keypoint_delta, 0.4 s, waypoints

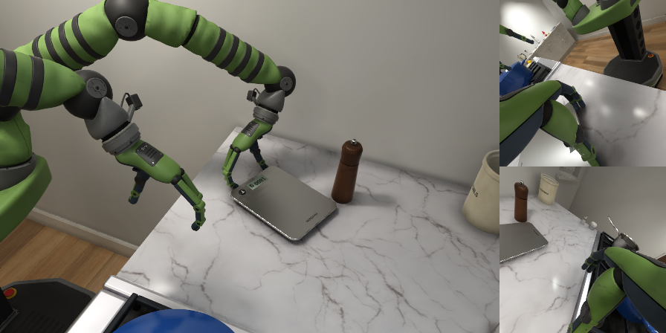R -144 584 578, 0 100 0, 92 0 -39, 118, tips 15 -28 141, 23 110 144, 6 110 144. L 18 742 869, 9 99 -9, 74 -1 67, 94, tips 14 14 145, 23 -95 144, 6 -95 144. Camera 762, 2 64 77, 100 -3 0

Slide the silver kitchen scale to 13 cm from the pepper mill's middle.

R500500500501500500501500500 L539499430491500510518501497t498500500i500500500m500500500
